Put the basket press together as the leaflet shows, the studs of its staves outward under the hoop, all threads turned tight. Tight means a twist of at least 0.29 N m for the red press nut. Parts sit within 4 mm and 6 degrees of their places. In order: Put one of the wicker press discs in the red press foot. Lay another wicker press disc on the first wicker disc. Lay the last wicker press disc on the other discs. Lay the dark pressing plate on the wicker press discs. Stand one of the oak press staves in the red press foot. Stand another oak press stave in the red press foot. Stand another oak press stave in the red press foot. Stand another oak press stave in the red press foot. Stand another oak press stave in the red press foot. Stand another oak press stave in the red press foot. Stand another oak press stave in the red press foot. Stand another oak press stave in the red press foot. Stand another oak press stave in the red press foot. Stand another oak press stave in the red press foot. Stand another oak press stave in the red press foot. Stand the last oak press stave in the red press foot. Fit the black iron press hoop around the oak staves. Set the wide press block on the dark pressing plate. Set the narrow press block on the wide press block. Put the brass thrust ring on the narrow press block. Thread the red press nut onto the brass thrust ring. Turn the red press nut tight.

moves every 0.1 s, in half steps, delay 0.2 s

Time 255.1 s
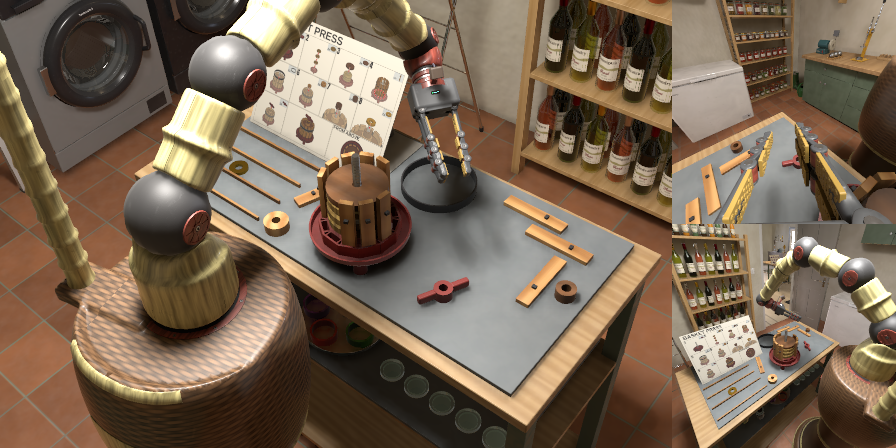C544 R543757546518547413402498479036e488653542

B490451500
B491457500
B492464500
B494471500
B496478500
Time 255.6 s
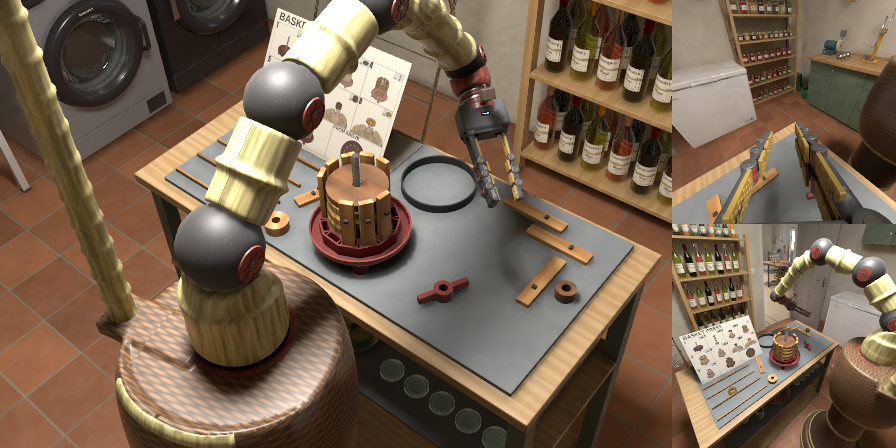C544 R563757529518547413402498479036e506653526

B498486500
hold
hold
hold
hold
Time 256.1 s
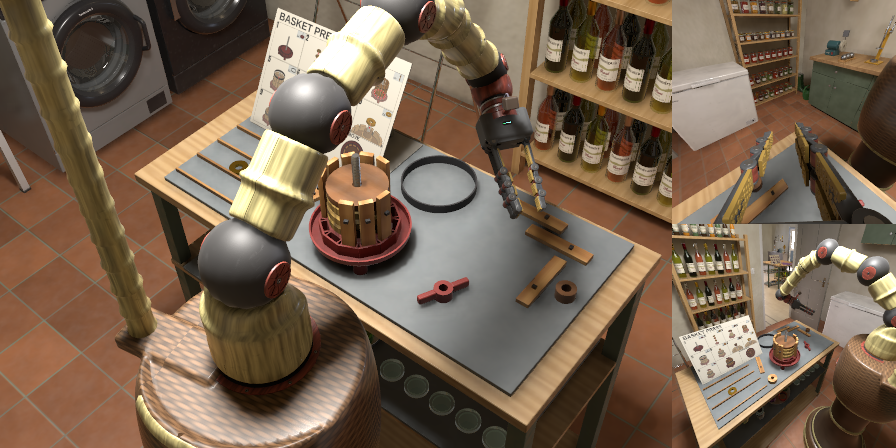C544 R569757524518547413402498479036e511653522

hold
hold
hold
hold
hold
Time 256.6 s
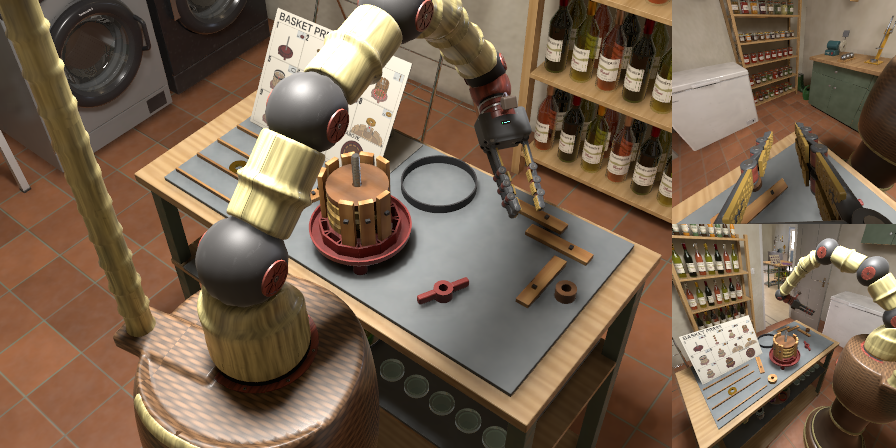C544 R569757524518547413402499479036e511653521

R484488521502500496503
R468482548505500490500
R447490582510498481500
R433510605512496471500
R426524616519496461500
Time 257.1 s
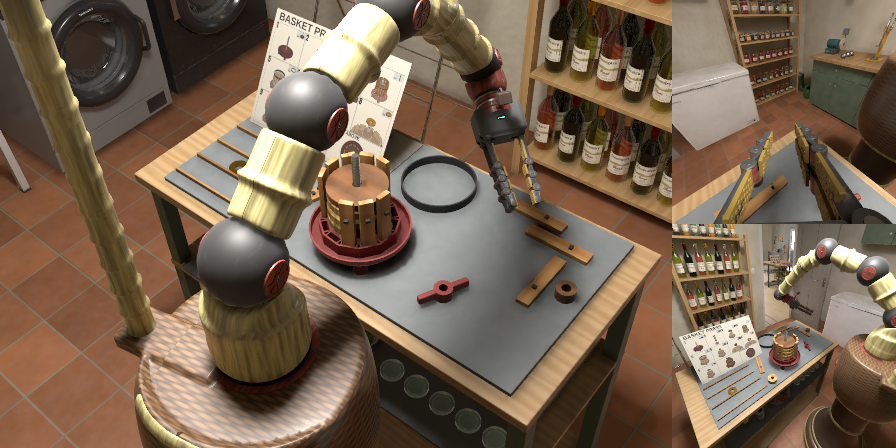C544 R565755530520548414402503479036e506652525

R424532618525496458500
R424534614534496455500
R423536610540496453500
R421536608548498452500
R417538606556500452500
